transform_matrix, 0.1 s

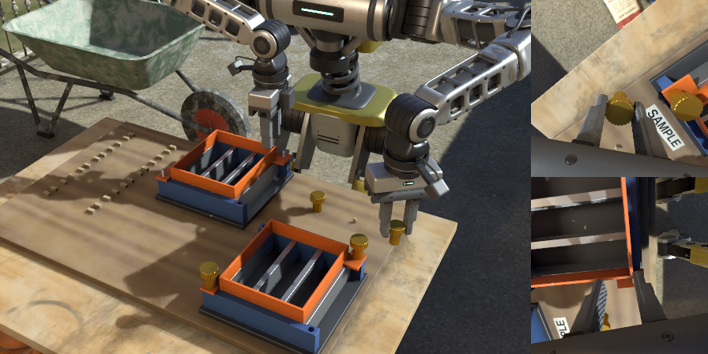R 347 9 120, 1 0 -100, -100 -10 -1, 32. L 492 321 107, 0 0 -100, 62 -79 0, 29. Base. Camera 1321 525 781, -72 -39 -57, -47 88 -1
right matrix: 0.095 -0.995 0.012 0.347 -0.995 -0.095 0.004 0.009 -0.002 -0.013 -1.000 0.120; gripper: 0.032
left matrix: 0.788 0.615 0.003 0.492 0.615 -0.788 -0.001 0.321 0.002 0.002 -1.000 0.107; gripper: 0.029
base: 0.000 0.000 0.000

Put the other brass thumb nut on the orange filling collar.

right matrix: 0.241 -0.970 0.003 0.366 -0.970 -0.241 0.004 0.057 -0.003 -0.004 -1.000 0.111; gripper: 0.039
left matrix: 0.788 0.615 0.003 0.492 0.615 -0.788 -0.001 0.321 0.001 0.003 -1.000 0.107; gripper: 0.000
